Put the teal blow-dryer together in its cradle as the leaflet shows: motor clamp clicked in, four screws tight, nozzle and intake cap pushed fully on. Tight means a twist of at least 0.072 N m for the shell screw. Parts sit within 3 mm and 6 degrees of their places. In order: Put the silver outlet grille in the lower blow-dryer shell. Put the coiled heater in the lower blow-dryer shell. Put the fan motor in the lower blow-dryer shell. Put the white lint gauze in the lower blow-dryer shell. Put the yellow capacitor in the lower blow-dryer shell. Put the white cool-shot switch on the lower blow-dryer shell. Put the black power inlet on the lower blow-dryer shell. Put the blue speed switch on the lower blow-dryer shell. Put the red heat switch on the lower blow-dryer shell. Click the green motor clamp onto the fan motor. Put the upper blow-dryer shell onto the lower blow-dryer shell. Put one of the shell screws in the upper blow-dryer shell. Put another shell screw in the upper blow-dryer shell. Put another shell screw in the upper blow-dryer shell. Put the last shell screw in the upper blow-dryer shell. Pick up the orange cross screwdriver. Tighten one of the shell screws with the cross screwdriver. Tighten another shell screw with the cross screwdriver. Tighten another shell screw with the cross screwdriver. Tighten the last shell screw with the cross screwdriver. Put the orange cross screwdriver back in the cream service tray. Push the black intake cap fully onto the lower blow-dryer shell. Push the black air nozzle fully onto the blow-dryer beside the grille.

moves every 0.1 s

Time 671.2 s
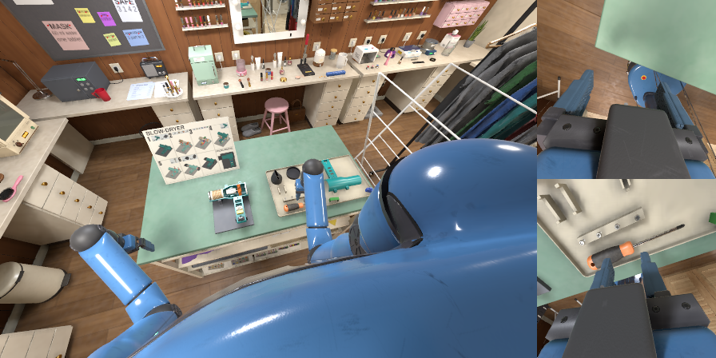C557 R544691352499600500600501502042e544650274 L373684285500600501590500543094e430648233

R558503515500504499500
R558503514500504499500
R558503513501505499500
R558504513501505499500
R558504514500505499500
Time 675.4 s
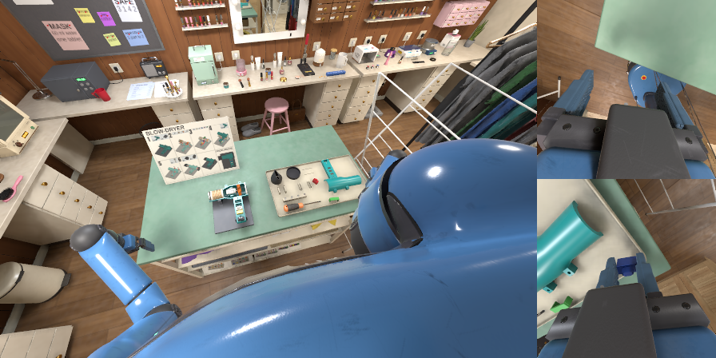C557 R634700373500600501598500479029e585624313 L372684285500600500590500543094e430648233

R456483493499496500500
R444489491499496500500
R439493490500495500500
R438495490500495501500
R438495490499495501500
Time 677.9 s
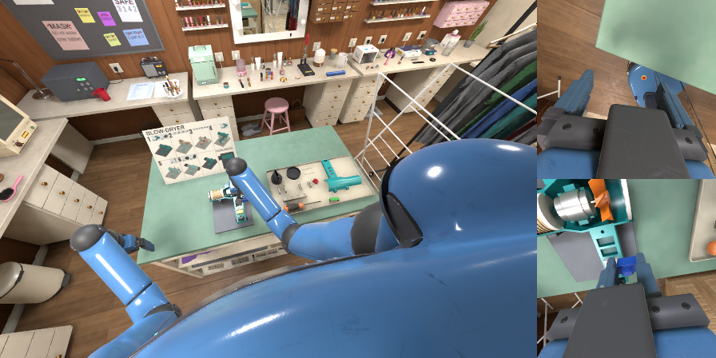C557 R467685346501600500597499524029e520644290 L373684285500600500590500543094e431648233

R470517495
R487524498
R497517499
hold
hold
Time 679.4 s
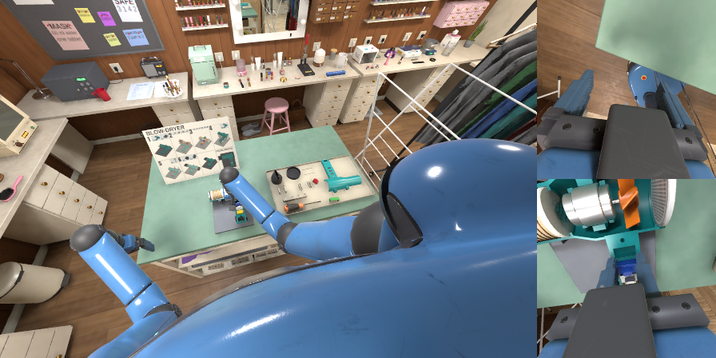C557 R463696346501600500597499525029e519643290 L373684285500600500590500543094e430648233

hold
hold
R501500500500500500510
R501500500500500500509
hold
hold
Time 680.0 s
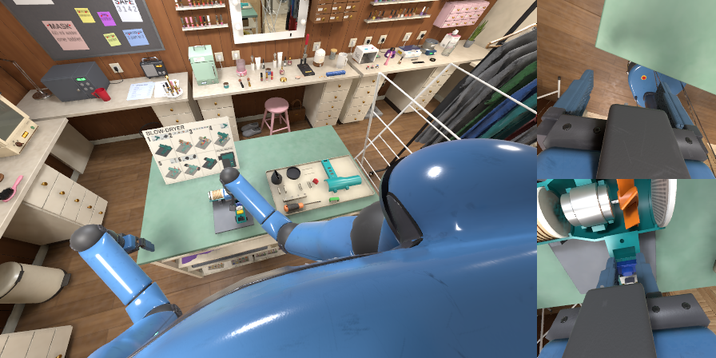C557 R463697346501600500597499525034e519643289 L373684285500600500590500543094e430648233

R500500500
hold
R500498500
R502487501500501500500
R508476503500502500504
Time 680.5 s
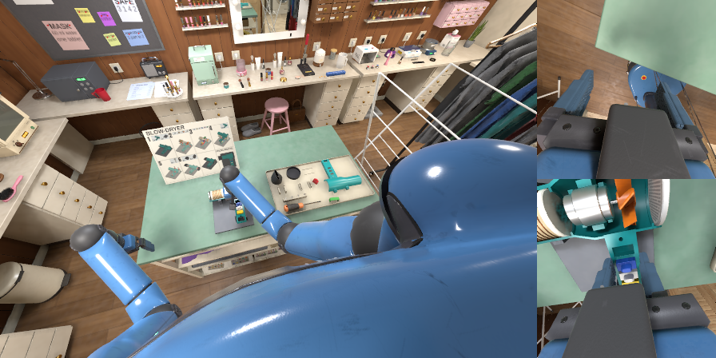C557 R464693346501600500597499524038e519643290 L373684285500600500590500543094e430648233

R523479509500507500500
R539489515500511500500
R550497519500514500500
R554501521500515500500
R555504522500516500500
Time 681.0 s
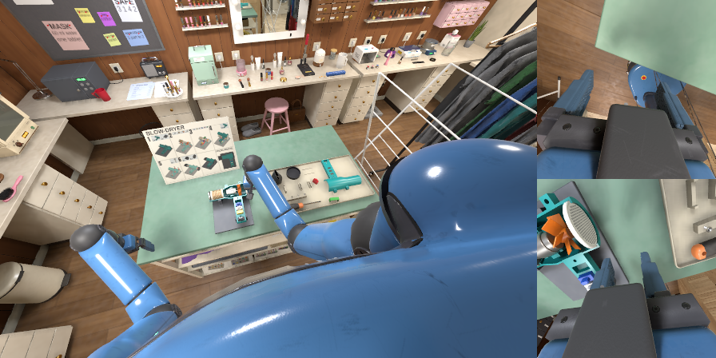C557 R488689356500600500600500501042e528646289 L373684285500600501590500543094e430648233

R555505522500516500500
R555504521500516499500
R555504521500516499500
R555505522500515500500
R556505522500515500500
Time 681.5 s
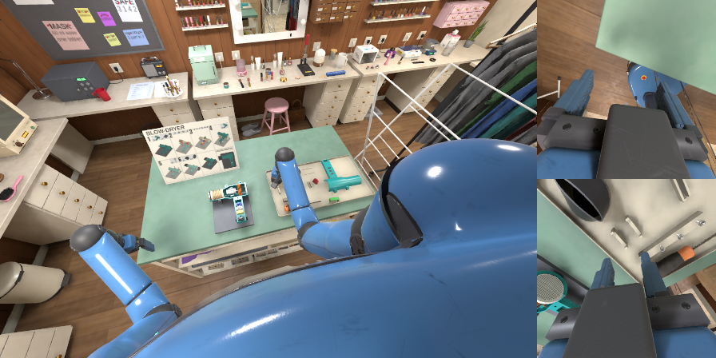C557 R519692368499600500596500471042e537646291 L373684285500600501590500543094e430648233

R556504522500516499500
R555504522501516499500
R555504522501516499500
R555504522500516499500
R555504522500515500500
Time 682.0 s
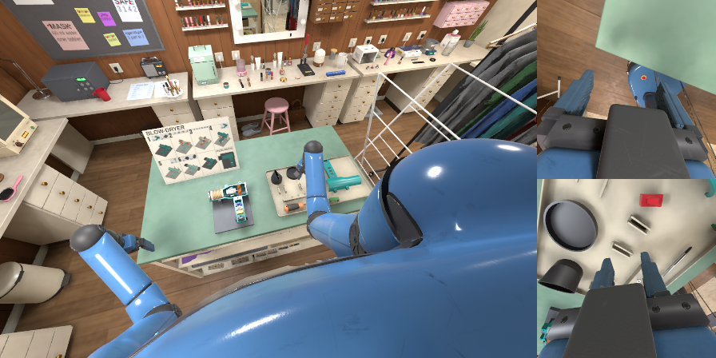C557 R549694380500600499582500443042e545643300 L373684285500600501590500543094e430648233

R552505522501515500500
R543506518500513499500
R532505513500509499500
R517503507
hold
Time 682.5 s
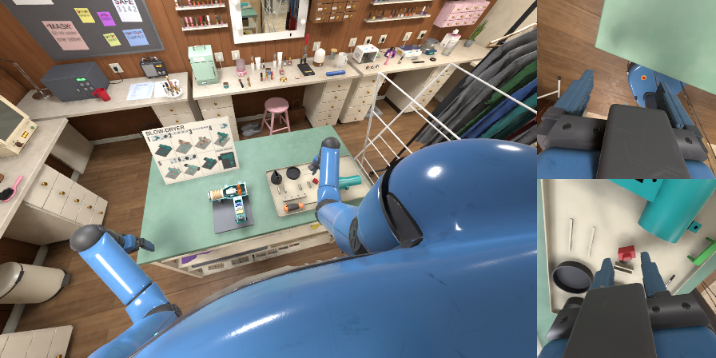C557 R567697387500600499571500430042e552639309 L373684285500600500590500543094e430648233

hold
hold
hold
hold
R500511500
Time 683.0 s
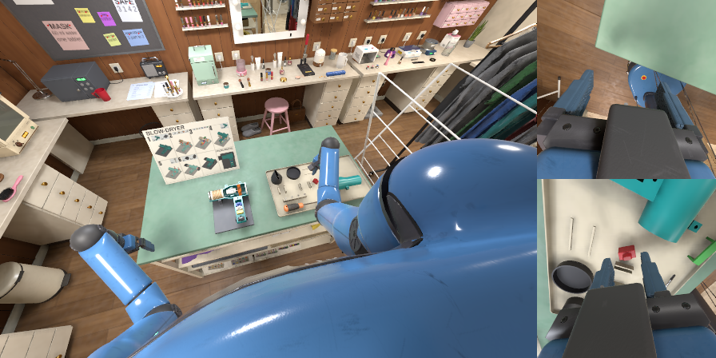C557 R567697387500600500572500430042e552639309 L373684285500600500590500543094e430648233

R500521499500499500500
R500522499
R500518500
R500511500
hold
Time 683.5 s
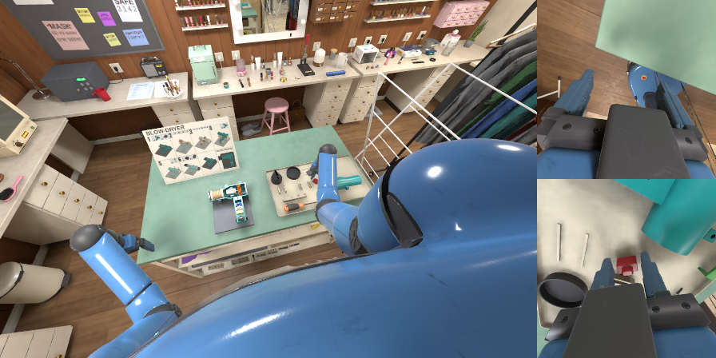C557 R567707387500600500572500431042e552638309 L373684285500600500590500543094e430648233

hold
R500499499500500500460
R500499499500500500460
R500500500500500500460
hold
R500500500500500500460
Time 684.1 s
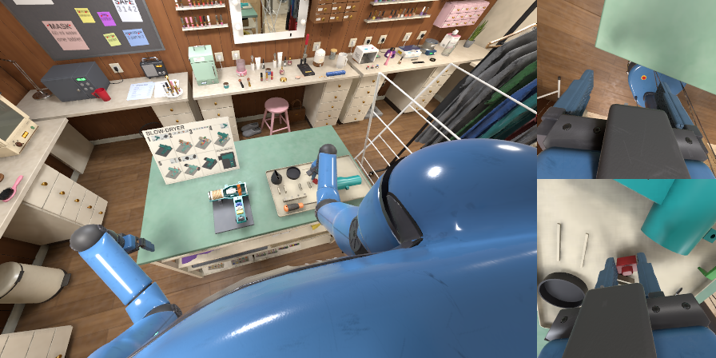C557 R567707387500600500572500431029e552638309 L373684285500600500590500543094e430648233

hold
hold
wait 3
R495488498500498500500
R487478496500496500500
R473478491500493500500
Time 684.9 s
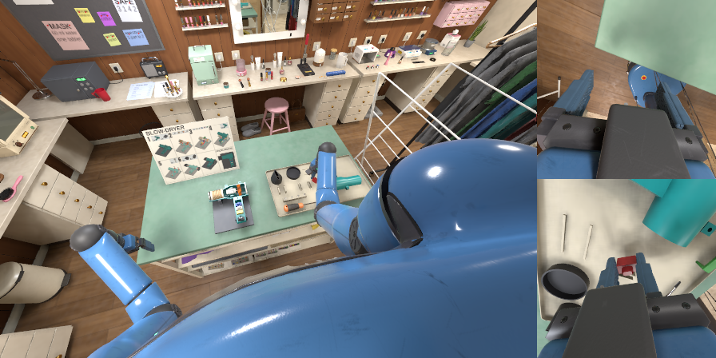C557 R564702386500600500574500433029e551640307 L373684285500600500590500543094e430648233

R460481486500489500500
R452486483500487500500
R447489482500486500500
R446490481499485500500
R446491481499485501500
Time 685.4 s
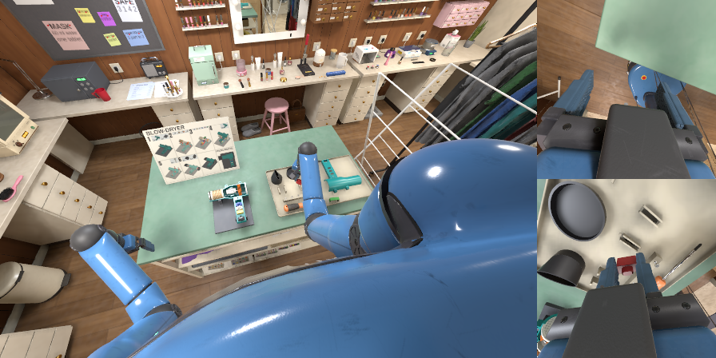C557 R538694377501600500588499453029e542644298 L373684285500600500590500543094e430648233

R446491482500485501500
R446491482500485501500
R446490482499485500500
R446490481499485500500
R446490482500485501500
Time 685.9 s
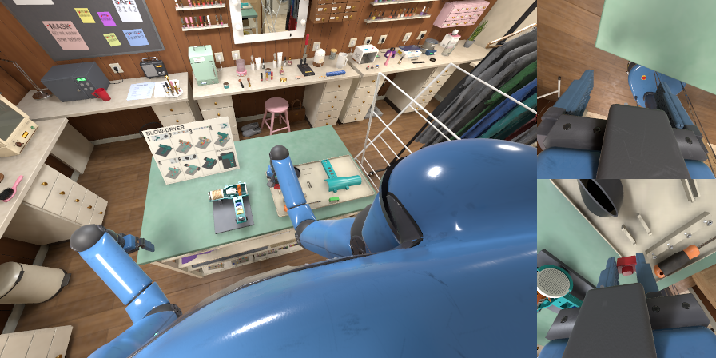C557 R508689367501600500598499480029e534645293 L373684285500600500590500543094e430648233

R446491482500485501500
R446491482500485501500
R446491482499485500500
R447491482499485500500
R448493482500485501500
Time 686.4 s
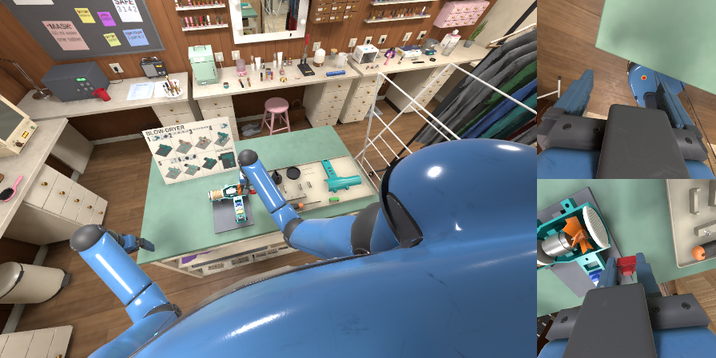C557 R478684356501600500600499509029e523643293 L373684285500600500590500543094e430648233

R454500484500487501500
R463508488500490501500
R479518493500494501500
R493524497
R500517500500500500500
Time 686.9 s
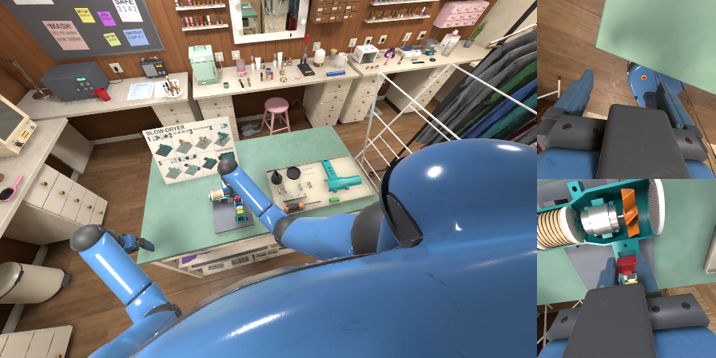C557 R462691351500600500597500525029e517641293 L373684285500600500590500543094e431648233

hold
hold
hold
hold
R501502499
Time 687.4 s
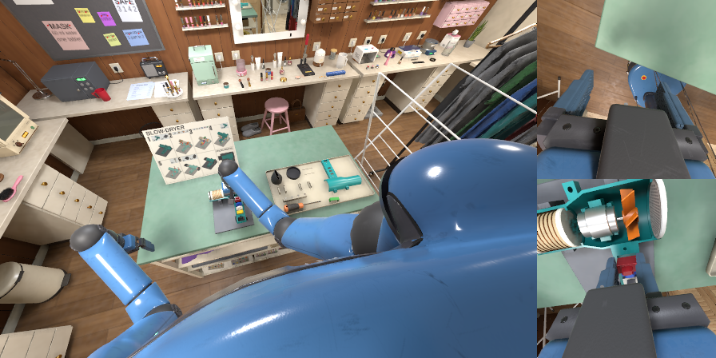C557 R462692351500600500597500525029e517641293 L373684285500600500590500543094e430648233

R501505499
R500505500
R500505500
R500505500
R500505499
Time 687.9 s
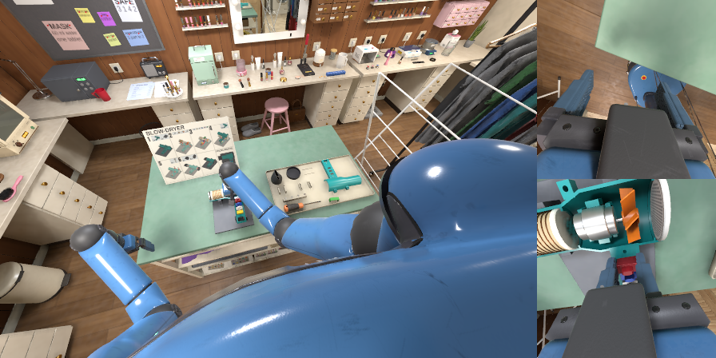C557 R462695351500600500597500525029e517641293 L373684285500600500590500543094e430648233

R500505500
R500504500
R500502500
hold
hold
R500500500499500500510
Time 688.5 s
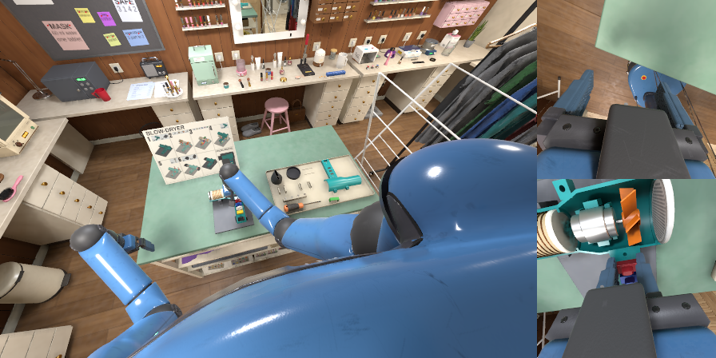C557 R462697351500600500597500525029e517642293 L373684285500600500590500543094e430648233

R500500500499500500509
R500500500500500500500
hold
hold
hold
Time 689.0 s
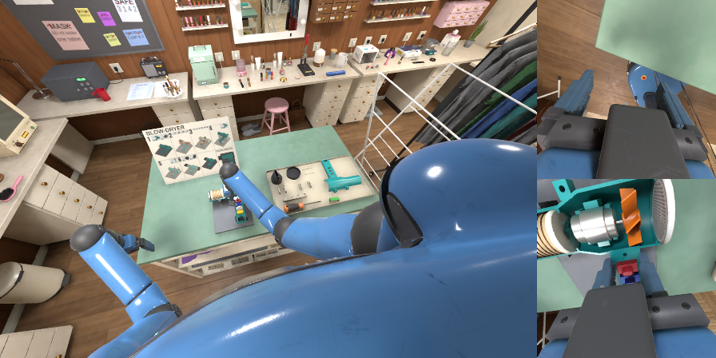C557 R462697351500600500597500525038e517641293 L373684285500600500590500543094e430648233

R502493499
R504481500
R514476501500500500521
R531481502500501500500
R546490502500502500500
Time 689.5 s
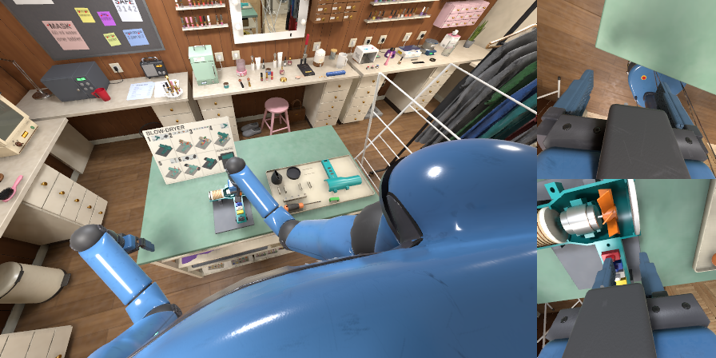C557 R472688351500600500597500524038e521643292 L373684285500600500590500543094e431648233

R556498503500502500500
R560502504500502499500
R560504504500502499500
R560505503500502500500
R560505503500502500500
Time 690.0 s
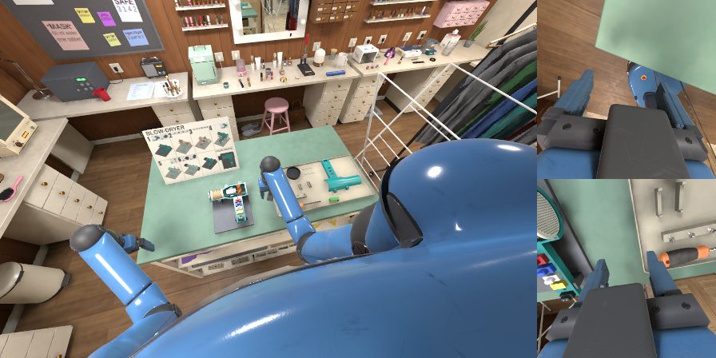C557 R504689353499600500598501520059e535648283 L373684285500600501590500543094e430648233

R560505503500502499500
R560505504500502499500
R560505504500502499500
R560505504500502499500
R560505504500502499500
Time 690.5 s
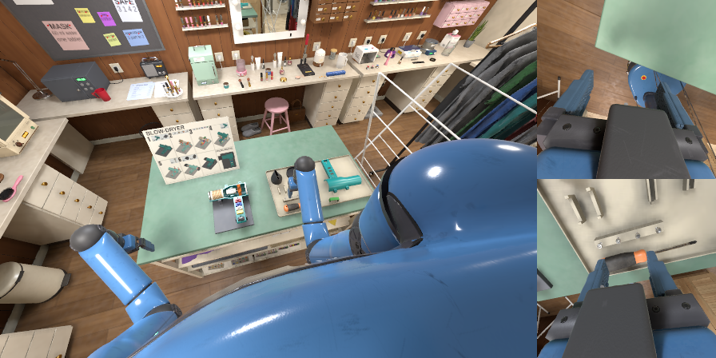C557 R541692356499600500599501516059e543649278 L373684285500600501590500543094e430648233

R560505504500502499500
R560505504500502499500
R561505504500502499500
R561505504500502499500
R559505504500503499500
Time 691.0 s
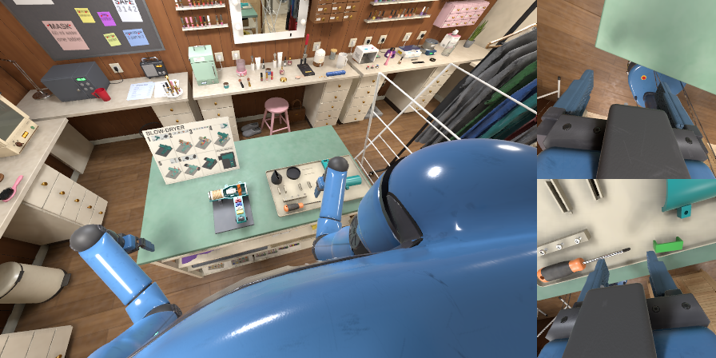C557 R570695358499600500599501512059e548649281 L373684285500600501590500543094e430648233

R553507504
R542510503500501499500
R527509502
R512504501
hold
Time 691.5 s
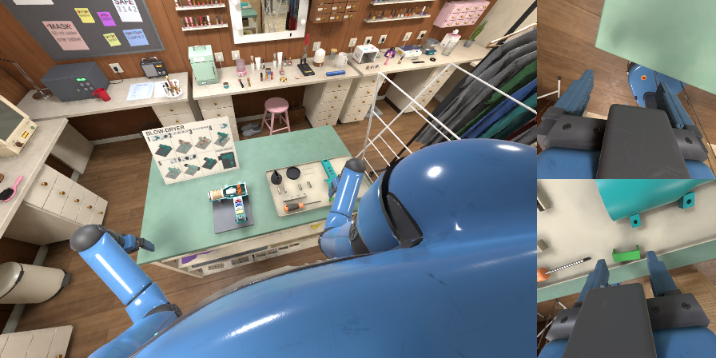C557 R586698359500600500599500511059e553647286 L373684285500600500590500543094e430648233

hold
hold
R500511500
R500521500500501500500
R500523500
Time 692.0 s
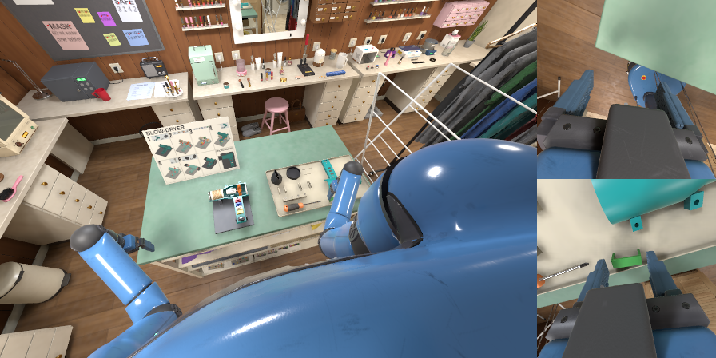C557 R586705359500600500600500510059e553647286 L373684285500600500590500543094e430648233

R500519500
R499511500
hold
hold
R500499500501500500460
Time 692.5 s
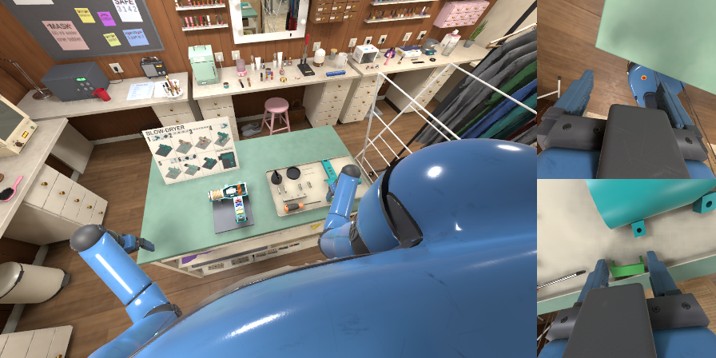C557 R586708359500600500600500510059e553647286 L373684285500600500590500543094e430648233

R501500500500500500460
R501500500500500500460
hold
R500500499500500500460
R500500499500500500490
R500499500500500500490
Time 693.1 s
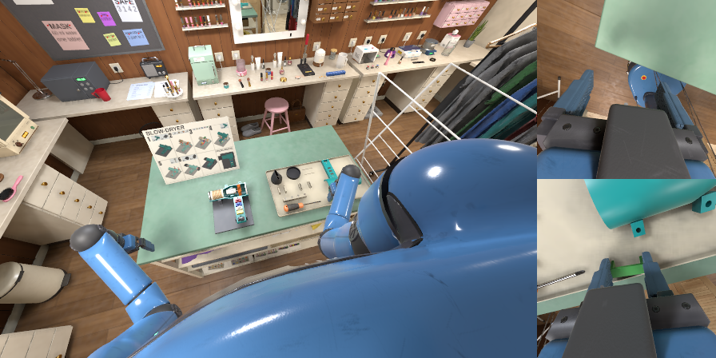C557 R586708359500600500600500510046e553647286 L373684285500600500590500543094e430648233

R500499500500500500490
hold
hold
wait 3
R497486500500499500500
R492474500500497500500
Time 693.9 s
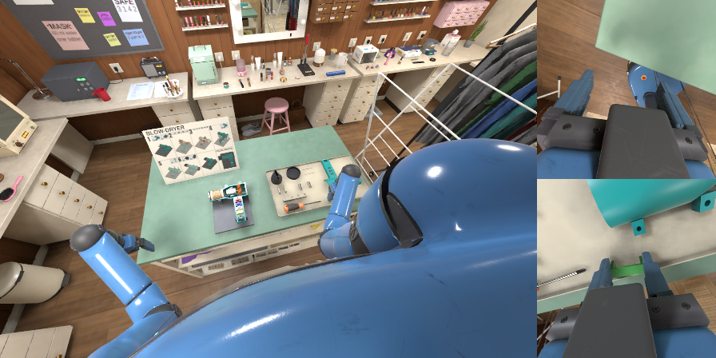C557 R586706359500600500599500510046e553647286 L373684285500600500590500543094e430648233

R475475501500491500500
R458481502500484500500
R446487502500480500500
R440491501499479500500
R439492502499478501500
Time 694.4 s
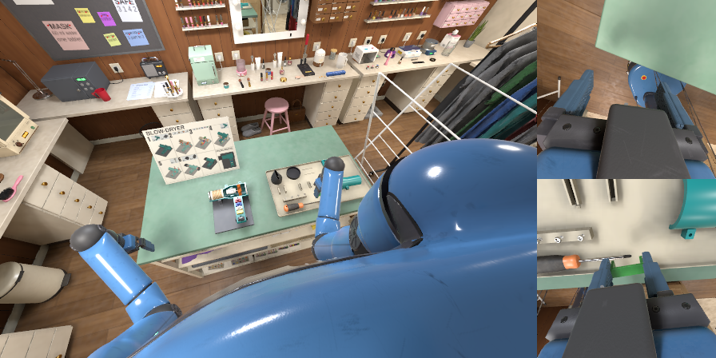C557 R562696360501600500592499539046e547649282 L373684285500600500590500543094e430648233

R439492502500477501500
R439492502500478501500
R439493502500478501500
R439492503500477501500
R439492502500477501500
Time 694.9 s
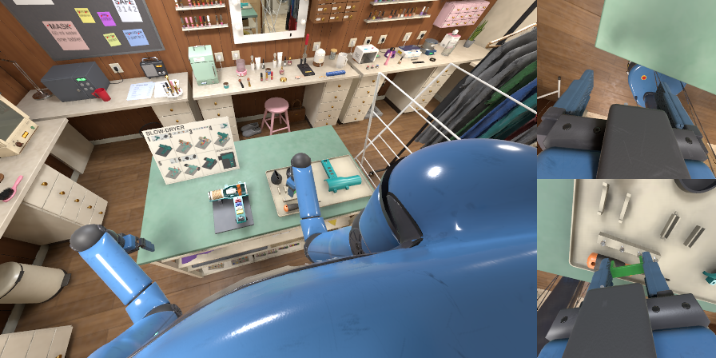C557 R528692361501600500567499574046e541648283 L373684285500600500590500543094e430648233

R439492502500478501500
R438492503500478501500
R438492503499477501500
R438492502499477500500
R439492502500478500500
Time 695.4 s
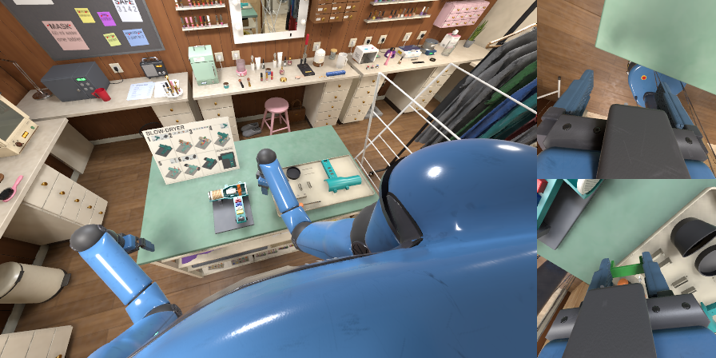C557 R494687361501600500530500596046e530645292 L373684285500600500590500543094e430648233

R439492502500478501500
R439492503500478501500
R439493503500478501500
R443497502500479501500
R450503502500482501500
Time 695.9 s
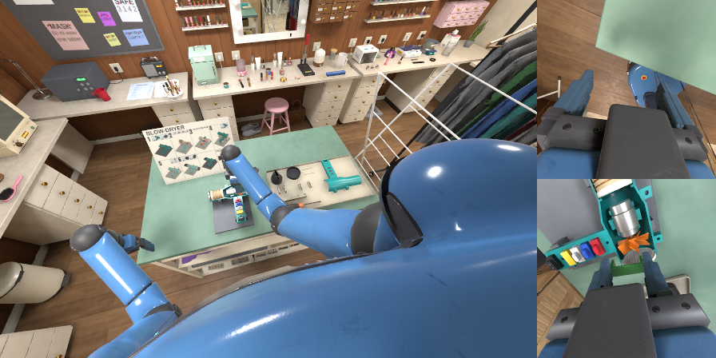C557 R461684362501600500488500599046e512636302 L373684285500600500590500543094e430648233

R466514501500488501500
R482520501501493501500
R493514501501497501500
R499505500
hold
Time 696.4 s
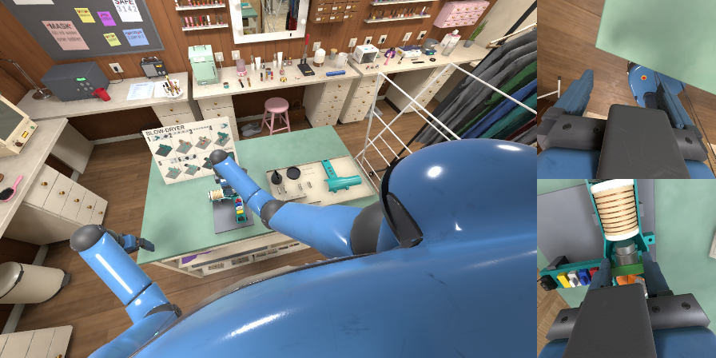C557 R451691363500600500475500597046e506632305 L373684285500600500590500543094e430648233

hold
R500502500499500503500
R500504500499500505500
R500506500500500504500
R500508500500500502500
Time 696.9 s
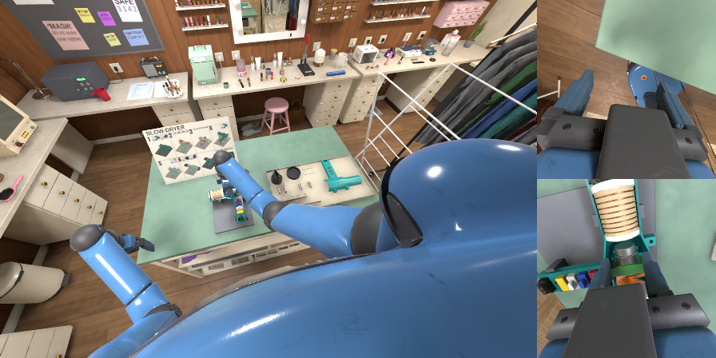C557 R451693363495600499475499597046e508633304 L373684285500600500590500543094e431648233

R501508500
R500506500
R500507500
R500509500
hold
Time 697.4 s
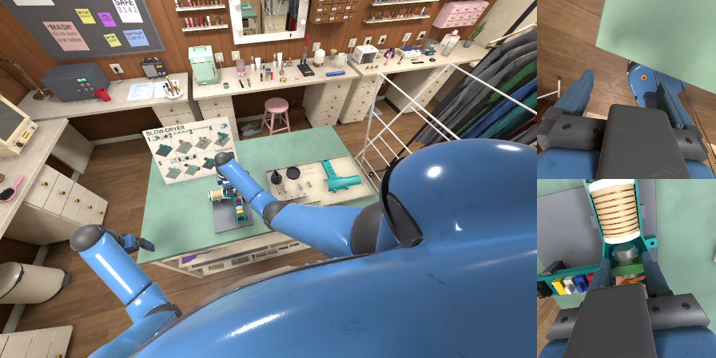C556 R451695364495600500475499597046e508633305 L372684285500600501590500543094e430648234

hold
R500504500
R500501500
R500500500
hold
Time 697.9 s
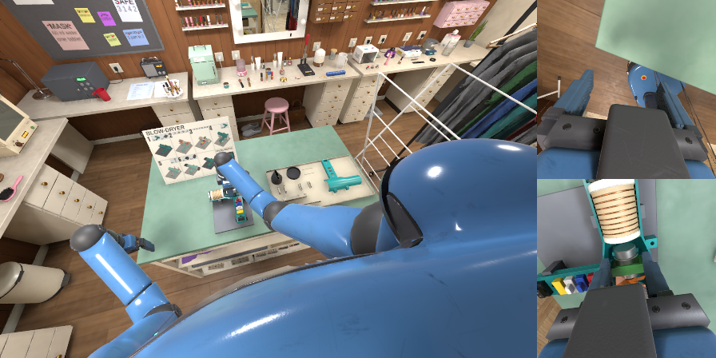C557 R451694363495600499475499597046e508633304 L373684285500600500590500543094e430648233

hold
R500500500500500501510
R500500500499500501509
hold
hold
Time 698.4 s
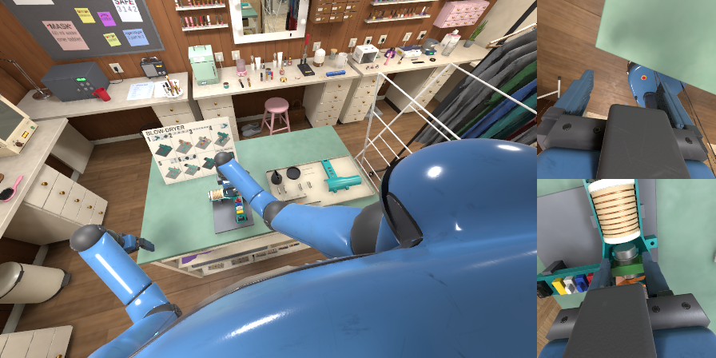C557 R451694363494600499475500597051e508633304 L373684285500600500590500543094e430648233

hold
hold
R500497500
R502486500500502500500
R506476501500506500503
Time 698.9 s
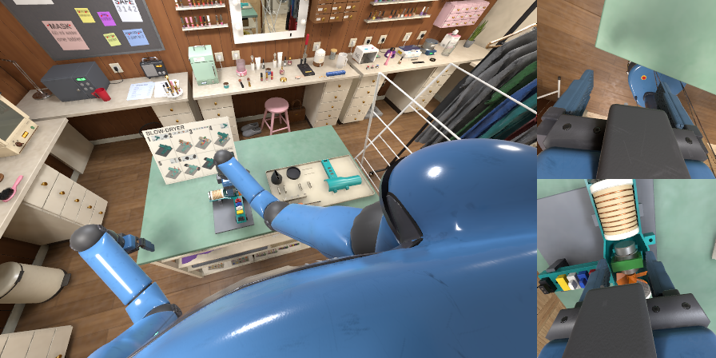C557 R452690363494600499478500598055e509633304 L373684285500600500590500543094e430648233

R519479505500518500500
R532488508500531499500
R539497509499537499500
R541501510499539500500
R541503511499539500500
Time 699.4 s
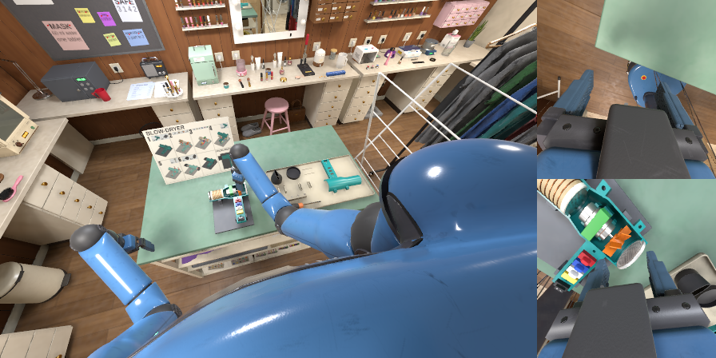C557 R473686369495600502546501589058e519639301 L373684285500600500590500543094e430648233

R541504510499539499500
R540505509499539499500
R539504510500539499500
R540504510500539499500
R541504510500539499500
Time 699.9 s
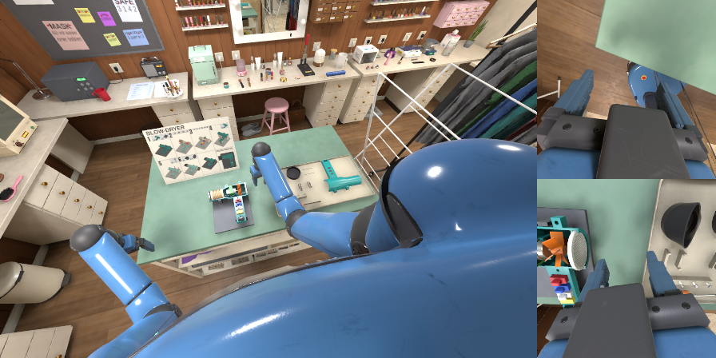C557 R493689374498600504592501539058e527642300 L373684285500600501590500543094e430648233

R541505509499539500500
R540504510499539500500
R540504510500539500500
R540504509500539500500
R540504509499539500500
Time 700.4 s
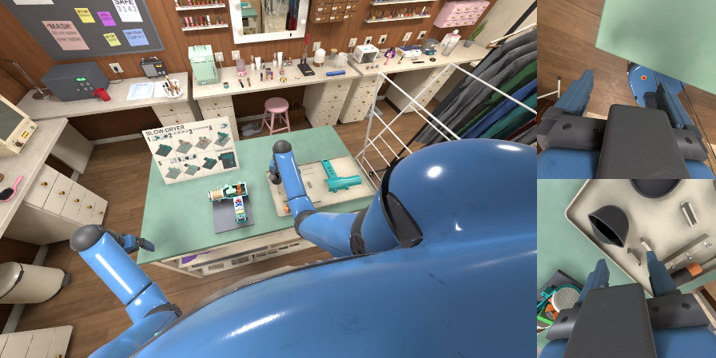C557 R516691379500600503594501465058e534643300 L373684285500600501590500543094e430648233

R540503510499539499500
R541503510500539499500
R541504509500539500500
R540504509500539500500
R539504510500539500500
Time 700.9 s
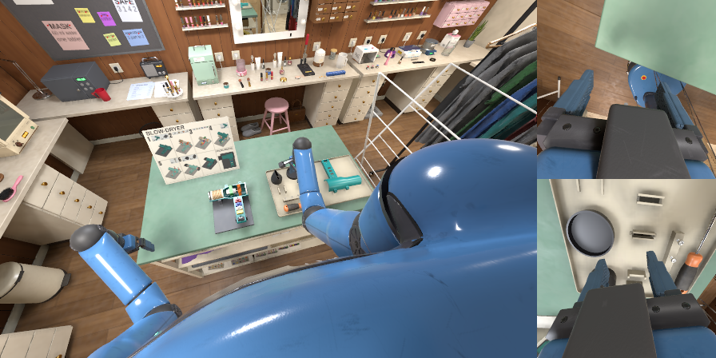C557 R538693385502600501544501410058e541642304 L373684285500600501590500543094e430648233

R540504510500539500500
R540504509500539500500
R540503509501539500500
R540503509501539500500
R540504510500539500500
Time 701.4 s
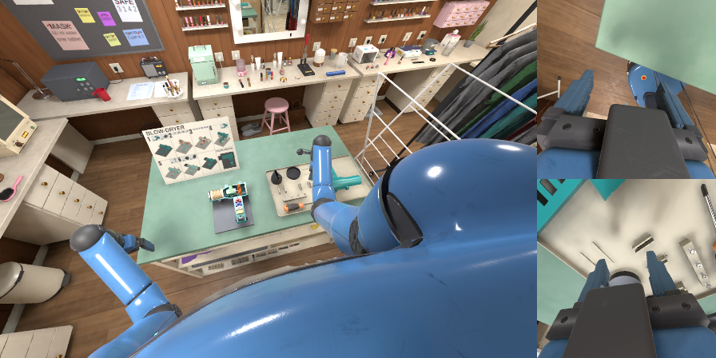C557 R560696390501600500469501405058e549638310 L373684285500600501590500543094e430648233

R540504510500539500500
R540503510500539500500
R540503510501539500500
R539504509501538500500
R537504509500537500500
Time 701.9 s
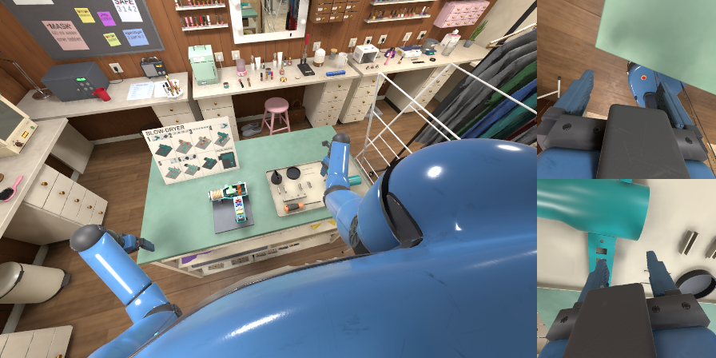C557 R583698396500600500413500451058e559631319 L373684285500600501590500543094e430648233

R531504508500531500500
R524503506501523500500
R513502503501513500500
hold
hold
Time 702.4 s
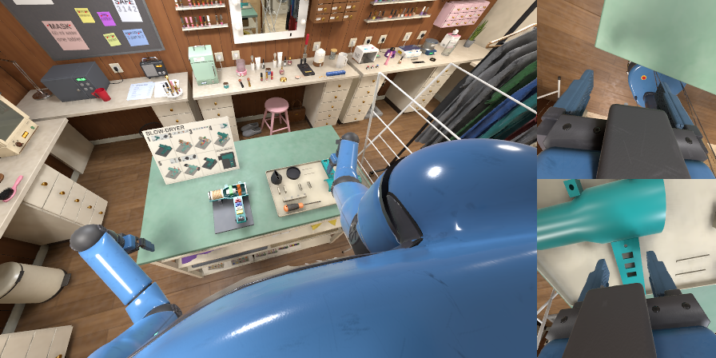C557 R591700398500600500402500479058e565625324 L373684285500600500590500543094e430648233

hold
hold
hold
R500510499
R499520498
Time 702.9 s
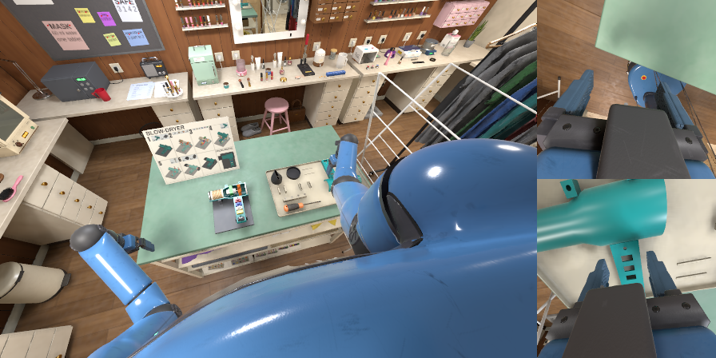C557 R591703398500600500402500479058e565625324 L373684285500600500590500543094e430648233

R499522499
R500519500
R501511500
hold
R500500500
